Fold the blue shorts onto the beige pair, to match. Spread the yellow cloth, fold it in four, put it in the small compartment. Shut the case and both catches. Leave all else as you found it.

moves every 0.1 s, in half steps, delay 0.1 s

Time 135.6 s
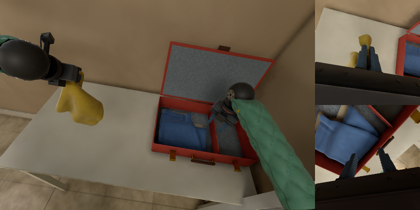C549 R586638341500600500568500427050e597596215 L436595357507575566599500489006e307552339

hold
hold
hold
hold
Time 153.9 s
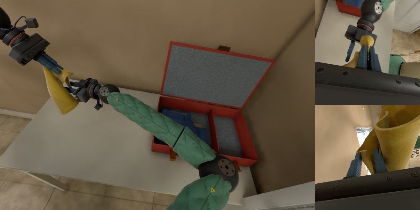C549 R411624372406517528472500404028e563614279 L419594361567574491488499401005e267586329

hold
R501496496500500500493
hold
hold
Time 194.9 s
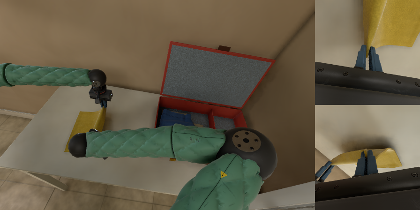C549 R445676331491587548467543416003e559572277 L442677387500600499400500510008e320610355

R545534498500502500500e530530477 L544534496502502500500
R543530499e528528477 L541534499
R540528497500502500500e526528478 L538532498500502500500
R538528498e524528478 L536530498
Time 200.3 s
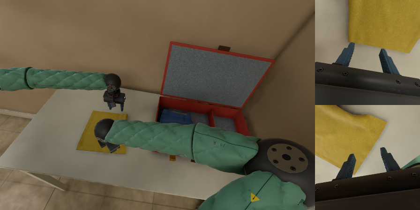C549 R462677327492598516564518425060e564561266 L458679386500600500400500507060e336613357

R478500501495466495500e476506530 L485498497
R478502501495466495500 L487498497500498500500e500500500
R480500502494466493500 L487498499
R480502502494468493500 L487498499
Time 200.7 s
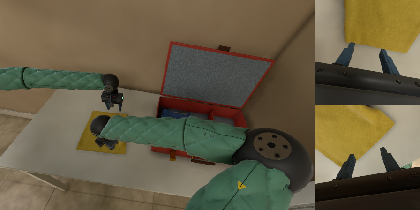C549 R458678328493599510583511445060e558560272 L455679385500600500400500506060e332612357

R478504503497468495500 L485500499
R478504503497470495500 L487502499500498500500
R478502503497470495500 L489502498
R480504502495470495500 L489502496
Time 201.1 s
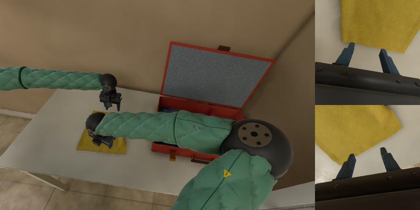C549 R454679329495600506592507463060e555561276 L453680386500600500400500506060e331613356

R480506500497472495500e472510531 L489502496
R480506500497474495500e472510531 L491502498500498500500
R482506502497474495500e477512528 L491502498
R482508502497474495500e479516527 L491502498
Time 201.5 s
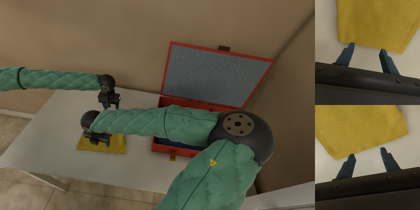C549 R450680330498600503598503482060e550561281 L451681385500600500400500505060e329613356

R484506501497478497500e479516525 L491502498
R490502500498488498500
L498498498
hold
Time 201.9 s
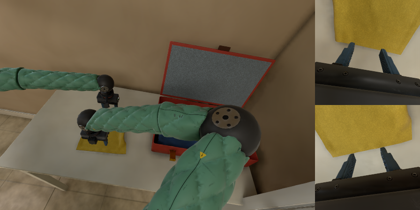C549 R447682331500600500600500495060e546562285 L450682385500600500400500505060e327614356

hold
R500498498
hold
R500504498500498500500 L500504498
R500516498 L500514500
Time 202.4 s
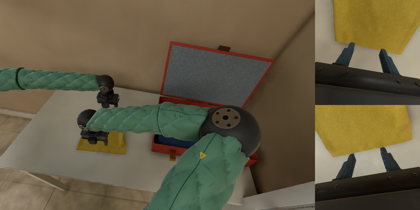C549 R447682331500600500600500495060e546562285 L450682385500600500400500505060e327614356

R502528498 L500526502
R502536498 L501534504
R500540498 L500542502
R500542498 L500542502
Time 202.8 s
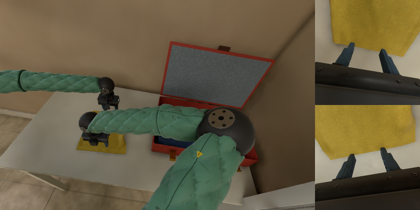C549 R447689331500600500600500495060e545567288 L450688386500600500400500505060e328618356

R499538496e488530519 L498538502
R500532498500498498500 L500530502
R500520498 L500520500
L500508498
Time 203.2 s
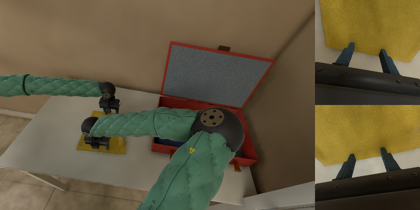C549 R447697331501600500600499496060e543571291 L450696387500600500400500505060e329622355

hold
R500498498
hold
hold
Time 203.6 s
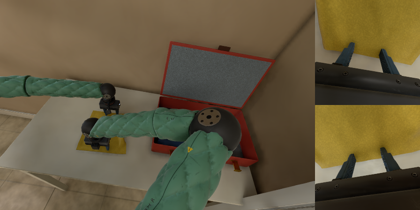C549 R447697331501600500600499496060e543571291 L450697387500600500400500505060e329622355

hold
R502498498
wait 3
L500498498
R502498498 L500500498
R502500498
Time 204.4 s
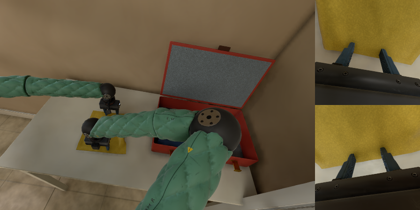C549 R447697331501600500600499496060e543571291 L450697387500600500400500505060e329622355

L502500498
R500500498 L502500498
R500500498 L500502498
R500500498
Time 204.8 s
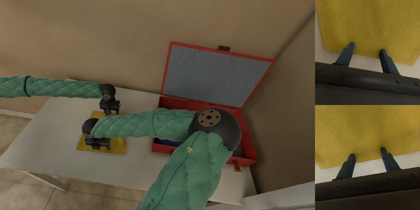C549 R447698331501600500600499496060e543571291 L450698387500600500400500505060e329622355

hold
hold
R498500498 L498498498
R491500498 L491500498
R483500498 L485500499
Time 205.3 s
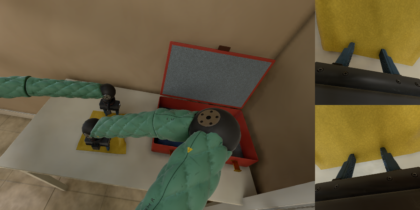C549 R447698331501600500600499496060e543571291 L450698387500600500400500505060e329623355

R479500498 L480500500
R475500499 L475500499
R475500499 L473500500
R473500500 L473500500
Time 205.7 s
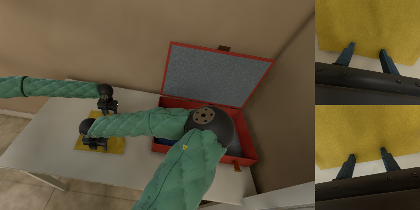C549 R443698331501600500600499496060e539572294 L445698387500600500400500505060e324623354

R473500500 L473500500
R473500500 L473500498
R473500500 L473500498
R473500500 L473500500
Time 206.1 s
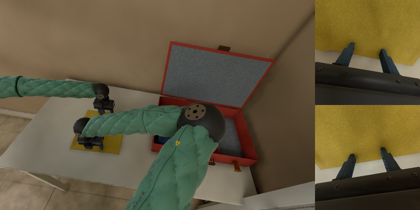C549 R438698331501600500600499496060e536573296 L440698388500600500400500505060e320623354

R475500499 L475500499
R479500498 L479502498
R484500500 L481502498
R489500498 L487500499
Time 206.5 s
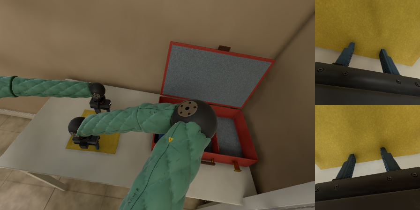C549 R433698331501600500600499496060e532574299 L435698388500600500400500505059e315623352

L493500497
hold
hold
hold
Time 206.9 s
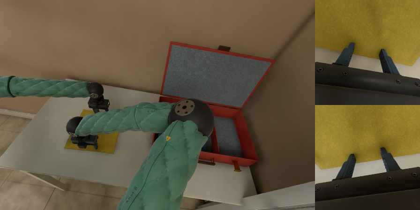C549 R431698331500600500600500496060e531574300 L434698388500600500400500505060e314623352

R499492496 L500494498
R499486496 L502486498502500502500
R499480496500502502500 L502480498
R499478496 L503478497
L502484498
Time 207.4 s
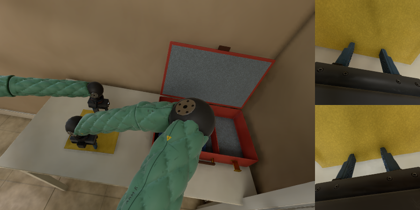C549 R431696331500600500600500496060e532573299 L433697388500600501400500505060e314622352

R502494498
hold
hold
hold
R502496498
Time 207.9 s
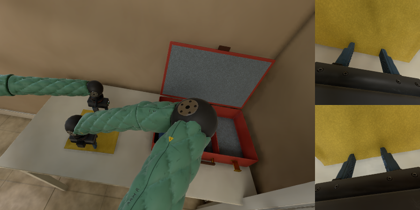C549 R431695331500600500600500495060e532572299 L433695388500600501400500505060e314621352

L503496497
hold
R502498498 L503496497
L502496498
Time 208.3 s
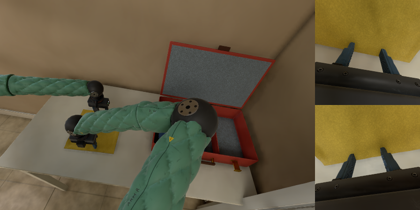C549 R431695331500600500600500495060e533572298 L434695388500600501400500505060e314621352

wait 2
R499502496502500500500 L500502498
R499508496 L500508498
R500512498 L498512498
R500512498 L500510498
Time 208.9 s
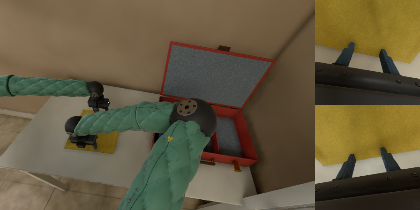C549 R431696331500600500600500495060e532572299 L434696388500600501400500505060e314622352

L500506498498500500500
R499502496
R500498498
hold
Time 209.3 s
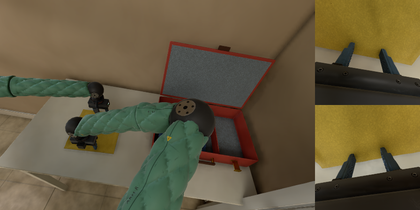C549 R430698331500600500600500495060e532574300 L433698388500600500400500505060e314623352

hold
R502500498 L502500498
R502502498 L502502498
R502502498 L502504498
R502502498 L502504498
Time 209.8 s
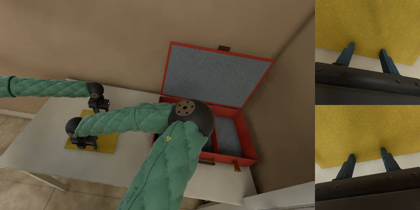C549 R430698331500600500600500495060e532574300 L433698388500600500400500505060e314623352

R502504498 L502504498
hold
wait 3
R502502498500500500497 L500504498500500500497
hold
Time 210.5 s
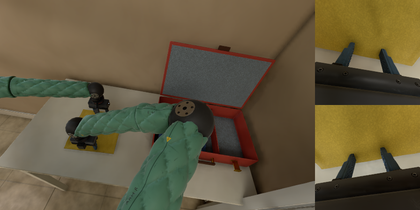C549 R430699331500600501600500495060e532575300 L433699388500600500400500505060e314623352

hold
L502502498500500500497
R502502498500500500497
L502504498500500500497
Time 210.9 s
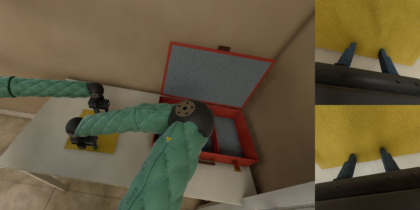C549 R430699331500600500600500495054e532575300 L434699388500600500400500505055e314623352

R500502498500500500497
L499502496500500500497
R502500498500500500497
L499502496500500500497
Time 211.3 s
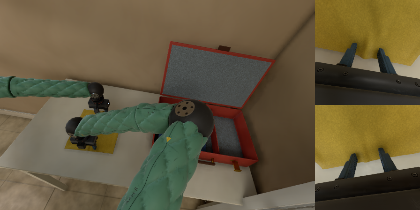C549 R430699331500600500600500495049e532575300 L434699388500600500400500505049e314623352

R501502496500500500497
L502504498500500500497
R501502496500500500497
L501502496500498500497
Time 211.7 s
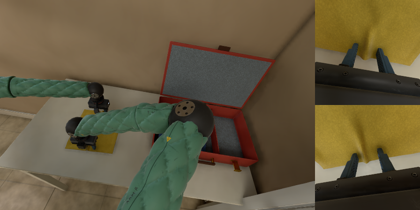C549 R430699331500600500600500495044e532575300 L434699388500600500400500505044e314623352

R502502498500500500497
L500504498500500500497
R502502498500500500497
L499502496500500500497
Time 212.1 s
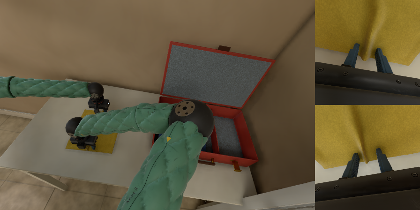C549 R430699331500600500600500495038e532575300 L434699388500600500400500504039e314623352

R500502498500500500497
L502504498500500500497
R501502496502500500497
L501504496500500502497
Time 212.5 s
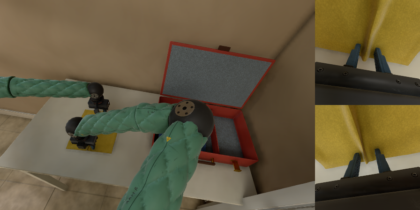C549 R430699331500600501600500495033e531575300 L434699388500600500400500504033e314623352

R502502498500500500497
L501502496500500500497
R502502498500500500497
L500504498498500500497
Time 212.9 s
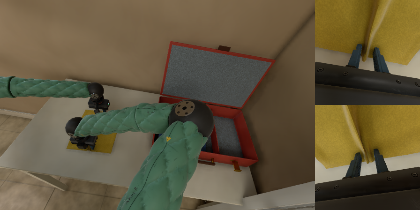C549 R430699331500600500600500495028e532575300 L434699388500600501400500504028e314623352

R502502498500500500497
L499504496500500500497
R502502498500500500497
L500502498500500500497
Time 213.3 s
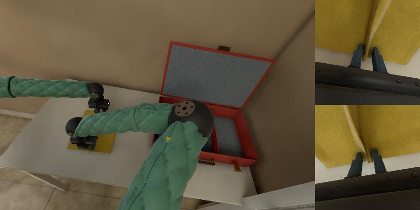C549 R430699331500600500600500495022e532575300 L433699388500600500400500504022e314623352

R501502496500500500497
L502504498500500500497
R502502498500500500497
L501502496500500500497
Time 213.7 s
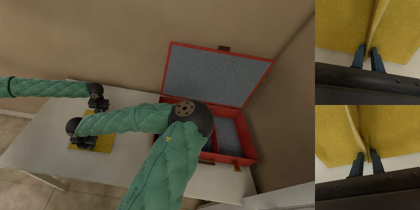C549 R430699331500600500600500495017e532575300 L433699388500600500400500504017e314624352

R502502498500500500497
L501504496500500500497
R501502496500500500497
L499502496498500500497
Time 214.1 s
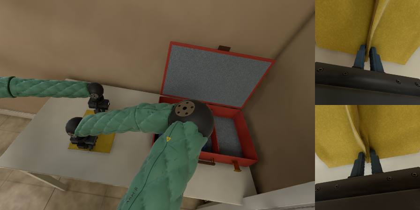C549 R430699331500600500600500495013e532575300 L434699388500600501400500504013e314624352

R500502498500500500497
L502504498500500500497
R501502496500500500497
hold
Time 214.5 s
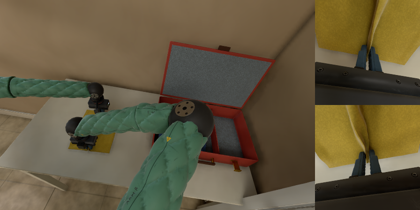C549 R430699331500600500600500495009e532575300 L434699388500600500400500504007e314624352

hold
L500502498
hold
hold
hold
L499504496
hold
hold
hold
L500502498
hold
hold
L500504498
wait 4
L499502496
hold
hold
L500504498
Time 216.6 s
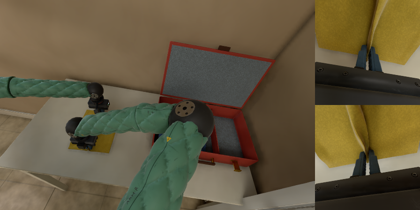C549 R430699331500600500600500495009e532575300 L434699388501600500400501504007e314624352

hold
L500502498
hold
hold
hold
L500504498
hold
hold
L500502498
hold
hold
hold
L500504498
hold
L500502498
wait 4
R500504498500500500497 L500504498500500502497
hold
hold
R501500496 L500500498
R501488496 L500488498
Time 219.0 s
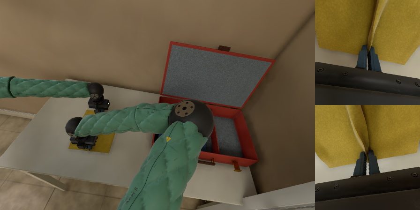C549 R430699331500600500600500495008e532575300 L434699388500600500400500504005e314624352

R501474496500500500497 L500474498
R499460496 L502460498500500500497
R499454496 L501452496
R499454496 L499452496
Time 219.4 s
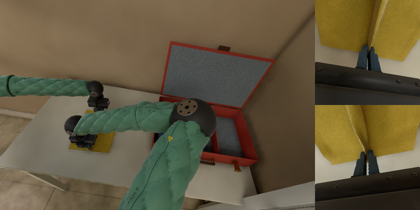C549 R430693331500600500600500495007e533571298 L433693388500600500400500504005e313621352

R497454497e503482493 L498452498
R493454497e499480494 L494454499
R489454498 L489452498
R485450499 L485450499e500480502
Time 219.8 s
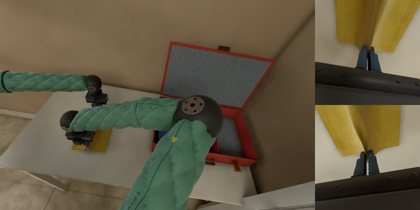C549 R429685331500600500600500495007e533566296 L433685388500600500400500504005e312618352

R483448498 L485446499
R484446500 L485446499
R485446499 L485446499
R485450499 L485448499
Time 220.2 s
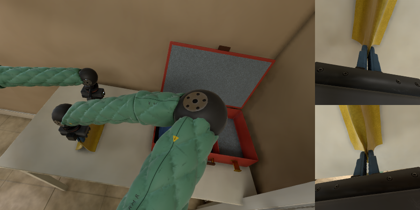C549 R426673331500600500600500495007e532560295 L429674389500600500400500504005e308612351

R489458498500500502500e497488497 L489456498498500502500
R503478497501500504500 L503476497499500504500
R521502495499500506500 L522500497501500506500
R538518496500500508500 L538518496502500508500
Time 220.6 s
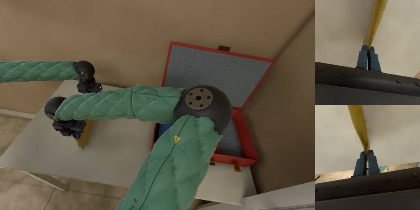C549 R424667331499600501600501495007e532557293 L427667389499600500400499505005e308609351

R548524496502500508500 L548524496502500508500e567508518
R550526495502500508500 L550526495502500508500
R548524494502500508500 L548522494502500508500
R541522493500500510500e548534477 L541522493502500510500
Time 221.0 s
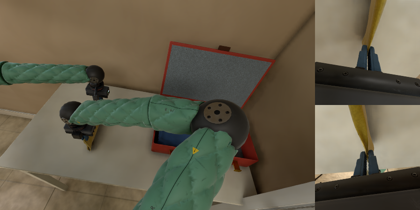C549 R434673331493600501600507495006e545564287 L438673388492600500400492505005e321610355

R538522496501500512500e548536475 L538522494503500512500
R536520496503500512500e549540473 L534520497503500512500
R536522496503500512500 L536520496503500512500
R534520495503500512500 L534518497503500512500
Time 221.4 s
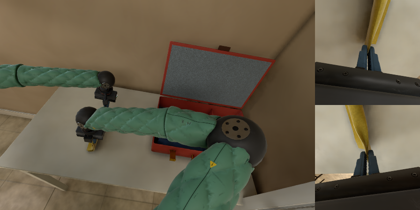C549 R442677330485599502599515496006e555570280 L445678388484599501401484505005e333611357

R532520495501500512500 L532520495503500512500
R530518495501500512500 L532520495503500512500
R530520497501500512500 L532518497503500512500
R530518497503500512500 L530518497501500514500
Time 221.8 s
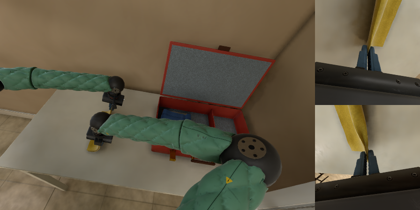C549 R448682330478597502597523496006e562575275 L452682387477597503403477504005e342612357

R530518495503500512500e534538470 L530518495501500512500
R530518495503500512500e532536470 L530516495503500512500
R530516497501500512500 L528516498503500512500
R530514497501500512500 L530516497502500510500
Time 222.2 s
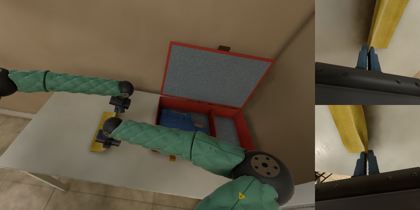C549 R456686329468595504595532496006e572583265 L459686387468595504406467504005e356613357

R530516495502500510500 L530518495502500510500
R526514498502500510500 L528514496502500510500
R526516496500500510500 L528514496502502510500
R528514498500500510500 L526512498502500510500e565508490
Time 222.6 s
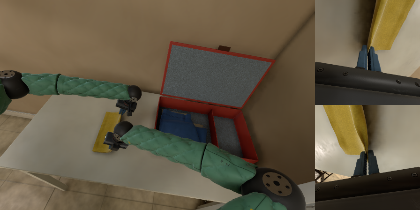C549 R462690329462592505592538496006e577588260 L465690386462592504408461504005e364615357

R528512496502500510500 L526512498500500510500
R528510496502500510500e520528471 L528510496500500510500
R528510496502500510500 L528510496502500510500
R526508498502500508500 L526508496502500508500
